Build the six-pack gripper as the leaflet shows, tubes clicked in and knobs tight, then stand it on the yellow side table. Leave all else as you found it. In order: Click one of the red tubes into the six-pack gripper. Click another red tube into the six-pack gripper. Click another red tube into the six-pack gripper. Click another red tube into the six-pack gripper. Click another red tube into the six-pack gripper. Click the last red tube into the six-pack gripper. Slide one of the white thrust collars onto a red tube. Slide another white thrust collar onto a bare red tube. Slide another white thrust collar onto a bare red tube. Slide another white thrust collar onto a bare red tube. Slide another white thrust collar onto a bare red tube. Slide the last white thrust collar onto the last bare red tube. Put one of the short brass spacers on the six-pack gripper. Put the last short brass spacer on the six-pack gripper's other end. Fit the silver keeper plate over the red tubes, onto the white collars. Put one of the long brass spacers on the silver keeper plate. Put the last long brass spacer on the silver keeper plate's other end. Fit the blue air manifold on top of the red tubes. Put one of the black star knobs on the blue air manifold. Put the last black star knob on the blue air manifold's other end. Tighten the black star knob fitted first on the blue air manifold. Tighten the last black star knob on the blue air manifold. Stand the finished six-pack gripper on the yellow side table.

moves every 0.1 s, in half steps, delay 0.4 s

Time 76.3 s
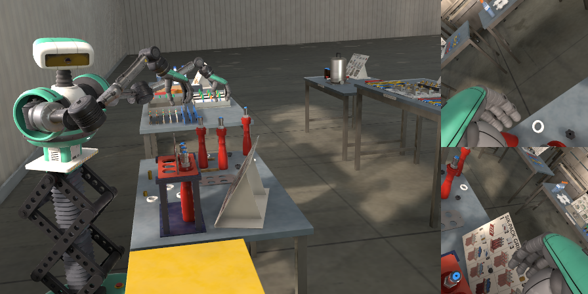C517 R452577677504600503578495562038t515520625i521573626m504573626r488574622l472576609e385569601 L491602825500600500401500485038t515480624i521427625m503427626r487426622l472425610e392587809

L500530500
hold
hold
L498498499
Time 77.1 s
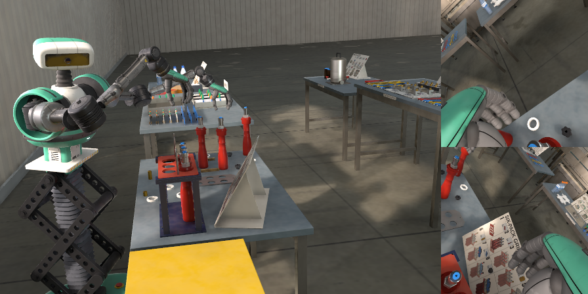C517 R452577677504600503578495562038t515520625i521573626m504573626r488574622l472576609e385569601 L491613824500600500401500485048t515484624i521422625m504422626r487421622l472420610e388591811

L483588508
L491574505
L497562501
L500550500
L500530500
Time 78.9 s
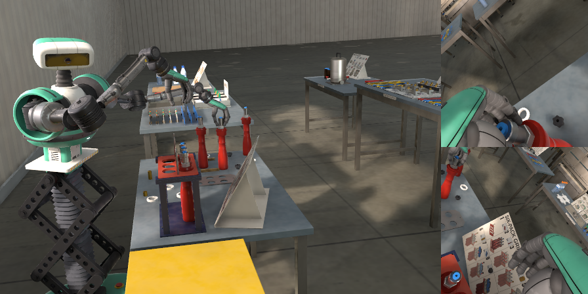C517 R452577677504600503578495562038t515520625i521573626m504573626r488574622l472576609e385569601 L489635826500600500401500485024t515473625i521434626m504435626r487437622l472433610e382597813

R459500449499520502500 L500492500t502479493i499515496m500509497r500502500l500502500
R438498422499530502500 L498474499t502482495i500513497m500508498
R428498411501534503500 L499446497t502486496i500511497m500506498
R426500410500534504500 L493426477501504498500t502483495i500512497m501507498
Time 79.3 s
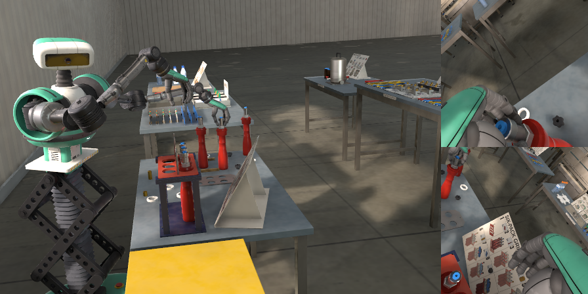C517 R452577677504600503578495562038t515520625i521573626m504573626r488574622l472576609e385569601 L489635826500600500401500485022t515470623i521433625m504433625r487437622l472435610e382597813

R428500411498534504500e422498439 L483426444499512497500t502481494i499513496
R429500414498534505500 L474438414499518497500t502478492i499514495m501508497
R429498414498534504500 L469444401498522499500
R427500413498534504500 L468444399496526498500t502476492i499516495m500509497r500502500l500502500e480480515
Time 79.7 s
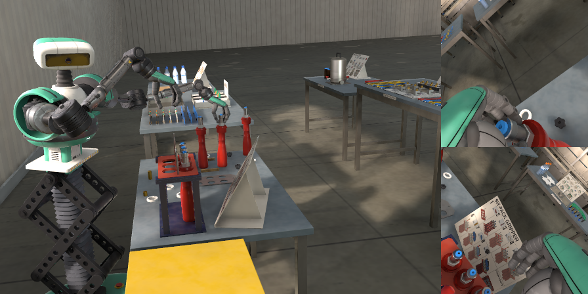C517 R439577660504600502590496543038t515520625i521573626m504573626r488574622l472576609e372571587 L489627824500600500401500486021t515470624i522434626m504434625r487439622l472437610e382595814

R428500411498534504500 L467436400495528496500e488480512
R444500429499528506500 L468432405495528496500
R469498462 L467428407497528497500
R491500490499504502500 L469428407496528498500
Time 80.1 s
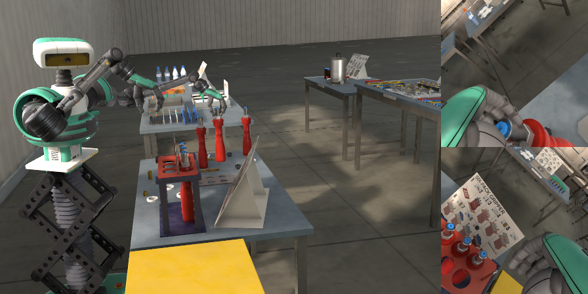C517 R425577643502600501598498521038t515520625i521573626m504573626r488574622l472576609e356571577 L483616806502600499400502500021t515470624i522434625m504434625r487439622l472437610e378592817

L471430406496528498500
L471430406495530498500
L468428405495530496500
L467426407497528497500
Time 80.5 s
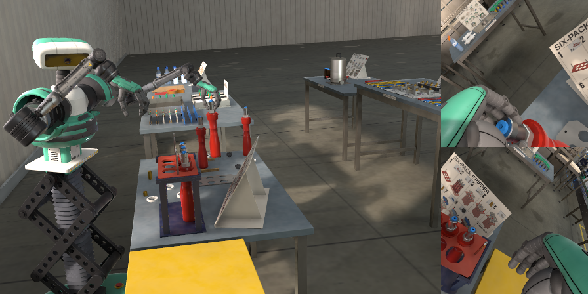C517 R417577634500600500600500508038t515520625i521573626m504573626r488574622l472576609e346571574 L477602788504600497402505519020t516469624i522434625m504434626r487441622l472439610e378590817

L467428407497528497500
L469428407497528497500
L469430407497528497500
L469428407497528497500
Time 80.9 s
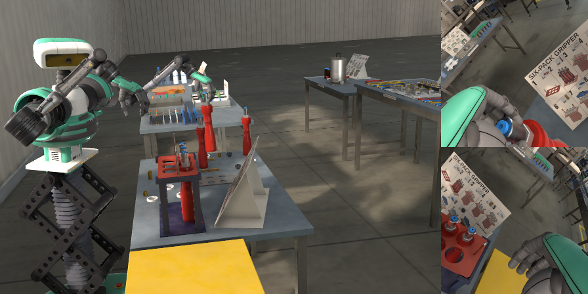C517 R417577634500600500600500508038t515520625i521573626m504573626r488574622l472576609e346571574 L471589769506600494408507538020t516469624i522434625m504434626r487441622l472439610e385590813

L469430407497528497500
L469430407497528497500
L467430407495528496500
L467430407495528498500
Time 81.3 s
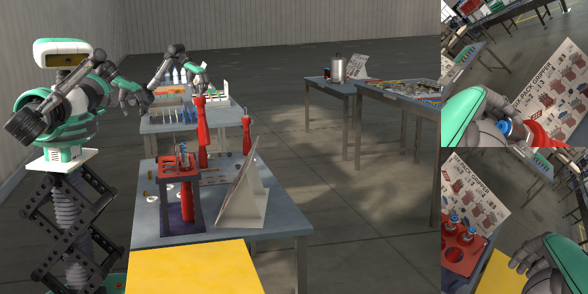C517 R418577634500600500600500508038t515520625i521573626m504573626r488574622l472576609e346571574 L465575751506599491417510555020t516469624i522434625m504434626r487441622l472439610e395589805

L467434407497528497500t501477492m501510497
L467440402497530497500e537462440
L464450399495532496500
L461462395495532496500
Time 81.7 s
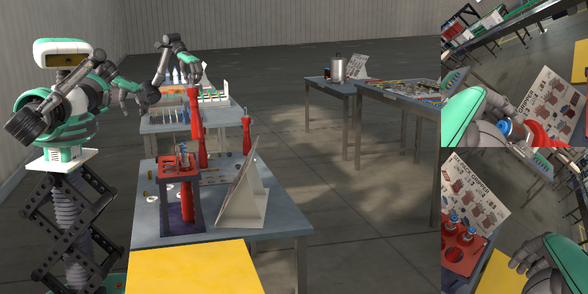C517 R417577634500600500600500508038t515520625i521573626m504573626r488574622l472576609e346571574 L460564734507599488428513568020t516469624i522434625m504434626r487441622l472439610e403585797

L460474393495532496500
L459486390495534496500
L459498390495534496500
L459506390495534496500
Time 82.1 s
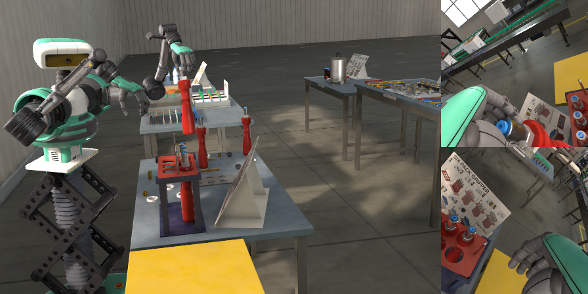C517 R417577634500600500600500508038t515520625i521573626m504573626r488574622l472576609e346571574 L452552712506599485446516583020t515470624i522434625m504434626r487441622l472439610e413577781

L458510392495534496500
L460518402495532496500
L468530418495526496500
L480530447497516497500
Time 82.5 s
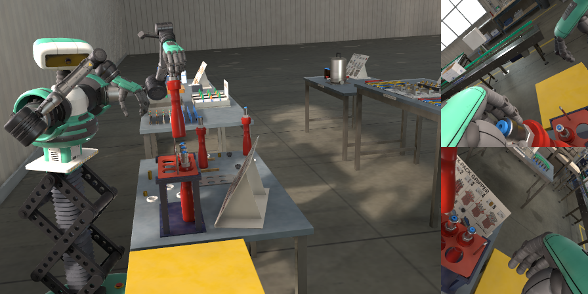C517 R417577634500600500600500508038t515520625i521573626m504573626r488574622l472576609e346571574 L445551692505598482464519592020t515470624i522434625m504434626r487441622l472439610e416575771

L491516476
hold
L498496504497500501500
hold
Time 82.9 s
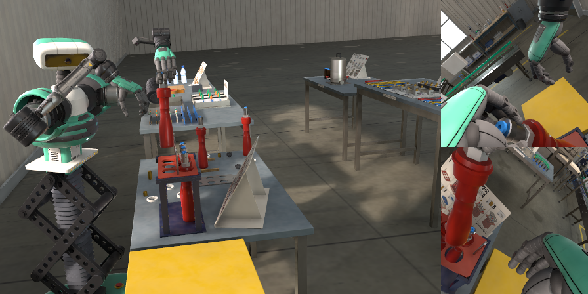C517 R417577634500600500600500508038t515520625i521573626m504573626r488574622l472576609e346571574 L438557672503598479485521597020t515470624i522434625m504434626r487441622l472439610e418579757

L499502502
L499524502494500499500
L497548501490500498500
L497564501490500498500
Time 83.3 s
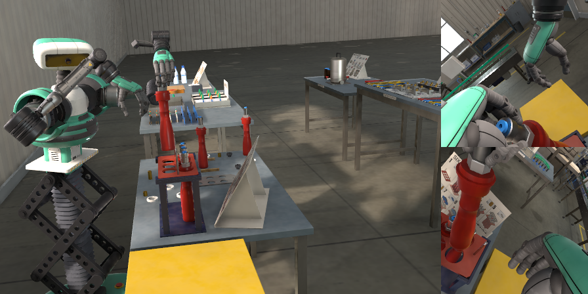C517 R417577634500600500600500508038t515520625i521573626m504573626r488574622l472576609e346571574 L437557672503598478486522596020t515470624i522434625m504434626r487441622l472439610e418579757

L500562500
L499548497
L499530497
L498512499
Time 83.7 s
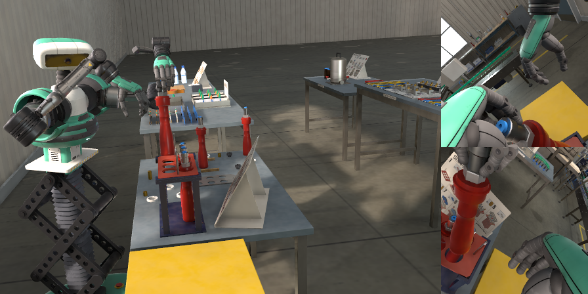C517 R417577634500600500600500508038t515520625i521573626m504573626r488574622l472576609e346571574 L437564672504597474486526596020t515470624i522434625m504434626r487441622l472439610e418584759

hold
hold
hold
hold
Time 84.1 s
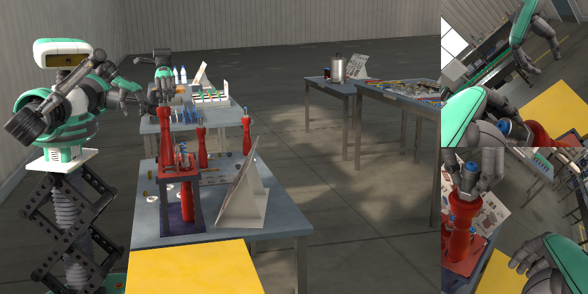C517 R417577634500600500600500508038t515520625i521573626m504573626r488574622l472576609e346571574 L438573671504596473486527595020t515470624i522434625m504434626r487441622l472439610e416593763

L498508499t501478492m501511495
L498520499
L499524502
L499516508
